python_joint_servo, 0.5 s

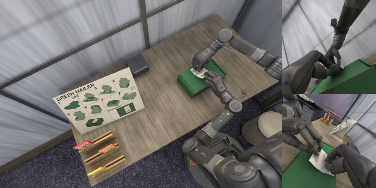R joints 61 13 -45 55 90 -83 -60, 542 -31 93, -12 18 -98, 2 98 18, 2, tips 16 40 123, 21 56 125, 4 57 125, -12 57 122, -27 59 110. L joints 27 8 -72 99 -69 -78 84, 479 -34 114, 88 6 -47, -47 -6 -88, 0, tips 14 -41 124, 23 -52 125, 6 -53 125, -10 -43 56, -22 -42 51. Torso joints 342. Base. Camera 178 431 1008, 39 -8 -92, -44 -89 -11
right.servo_j([1.069, 0.232, -0.783, 0.956, 1.564, -1.441, -1.056])
right.gripper.move(0.002)
right.move_thumb(0.016, 0.040, 0.123)
right.move_index(0.021, 0.056, 0.125)
right.move_middle(0.004, 0.057, 0.125)
right.move_ring(-0.012, 0.057, 0.122)
right.move_little(-0.027, 0.059, 0.110)
left.servo_j([0.478, 0.146, -1.252, 1.729, -1.204, -1.363, 1.472])
left.gripper.move(0.000)
left.move_thumb(0.014, -0.041, 0.124)
left.move_index(0.023, -0.052, 0.125)
left.move_middle(0.006, -0.053, 0.125)
left.move_ring(-0.010, -0.043, 0.056)
left.move_little(-0.022, -0.042, 0.051)
torso.move(0.342)
base.move(0.000, 0.000, 0.000)

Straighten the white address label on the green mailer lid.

right.servo_j([1.056, 0.230, -0.786, 0.950, 1.560, -1.433, -1.065])
right.gripper.move(0.007)
right.move_thumb(0.014, 0.034, 0.126)
right.move_index(0.021, 0.056, 0.126)
right.move_middle(0.003, 0.057, 0.125)
left.servo_j([0.479, 0.146, -1.251, 1.733, -1.203, -1.364, 1.469])
left.move_thumb(0.014, -0.050, 0.121)
left.move_index(0.022, -0.048, 0.123)
left.move_middle(0.006, -0.050, 0.123)
left.move_ring(-0.010, -0.042, 0.056)
left.move_little(-0.021, -0.042, 0.051)
base.move(0.000, 0.000, 0.001)
